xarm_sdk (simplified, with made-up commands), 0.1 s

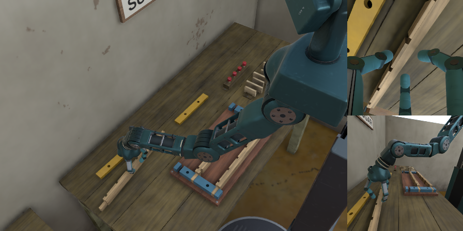R 576 173 58, 0 0 -100, -99 -10 0, 47, tips 0 -32 153, 28 16 152, -28 16 152. Base. Camera -101 593 1260, 45 -46 -77, -77 -63 -7
arm.set_servo_cartesian([575.8, 172.8, 57.8, 179.8, -0.2, -84.1])
arm.set_gripper_position(272)
arm.move_thumb(0.0, -31.8, 152.7)
arm.move_index(28.0, 16.2, 152.4)
arm.move_middle(-27.6, 15.9, 152.4)
base.move(0.0, 0.0, 0.0)

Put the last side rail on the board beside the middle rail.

arm.set_servo_cartesian([575.7, 172.0, 43.6, 180.1, -0.2, -84.1])
arm.set_gripper_position(271)
arm.move_thumb(0.0, -32.1, 152.7)
arm.move_index(28.0, 16.4, 152.3)
arm.move_middle(-28.0, 16.1, 151.9)
